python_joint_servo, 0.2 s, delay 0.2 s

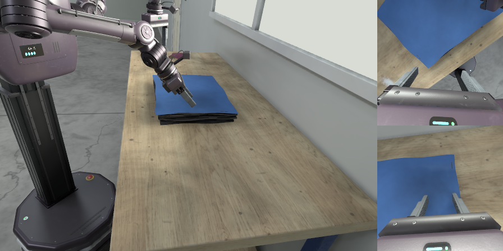R joints 104 -19 -109 63 -45 -5 134, 554 286 76, 47 44 -76, 69 -73 0, 60. L joints 26 137 -7 131 -77 48 122, 294 383 212, 0 0 -100, 0 -100 0, 110. Torso joints 695. Camera 972 -378 442, -45 72 -52, 82 57 7
right.servo_j([1.818, -0.329, -1.897, 1.096, -0.782, -0.086, 2.337])
right.gripper.move(0.060)
left.servo_j([0.452, 2.397, -0.114, 2.278, -1.337, 0.833, 2.137])
left.gripper.move(0.110)
torso.move(0.695)

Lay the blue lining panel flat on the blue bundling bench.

right.servo_j([1.796, -0.336, -1.909, 1.088, -0.769, -0.099, 2.331])
